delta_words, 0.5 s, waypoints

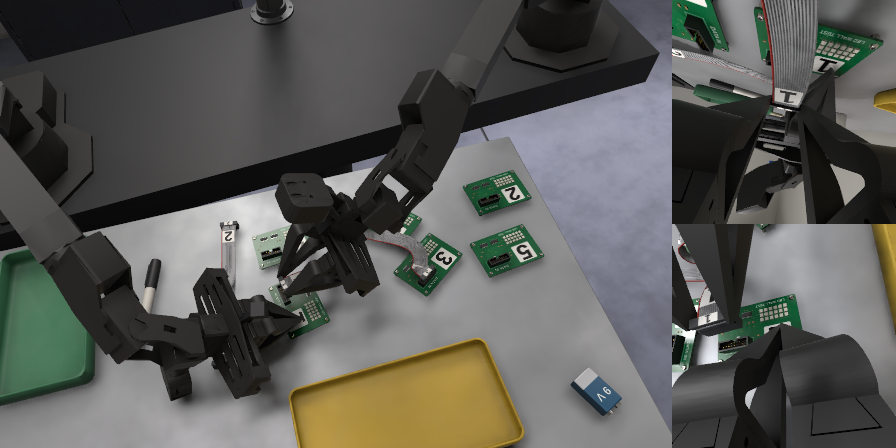R -110 614 267, 65 68 34, 45 2 -89, 0. L -111 572 304, -74 60 -30, 37 -1 -93, 24. Camera 630, -8 83 55, 100 9 0

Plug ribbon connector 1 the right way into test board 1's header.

R right 0 tipaway 0 L left 4 down 12 away 3 cw 3 close 10
